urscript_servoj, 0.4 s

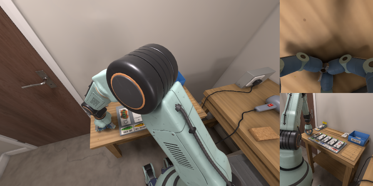R joints -40 31 105 -10 38 114, 351 313 -12, -1 -1 -100, 39 -92 0, 8, tips 0 -15 132, 7 5 132, -10 6 132. Torso joints 240. Base. Head -16 50. Camera 48 189 621, 62 -18 -77, -28 -96 0
servoj([-0.6927, 0.5357, 1.8356, -0.1718, 0.6592, 1.9962])
rq_move(241)
set_thumb([0.000, -0.015, 0.132])
set_index([0.007, 0.005, 0.132])
set_middle([-0.010, 0.006, 0.132])
set_torso([0.240])
set_base([0.000, 0.000, 0.0000])
set_head([-0.2787, 0.8723])

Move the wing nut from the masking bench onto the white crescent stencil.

servoj([-0.6979, 0.4927, 1.8295, -0.1633, 0.7082, 1.9869])
rq_move(255)
set_thumb([0.000, -0.014, 0.131])
set_index([0.006, 0.004, 0.130])
set_middle([-0.008, 0.003, 0.130])
set_head([-0.2806, 0.8701])
